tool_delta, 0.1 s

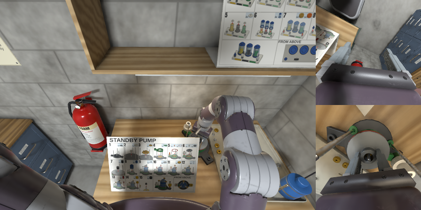R 243 728 461, 0 100 1, -84 -1 54, 43. L -384 589 118, 1 100 0, -96 1 -28, 94. Base. Camera 804, 0 69 72, 100 0 0

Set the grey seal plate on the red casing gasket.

R500500501500500500515 L500500500 B500500500
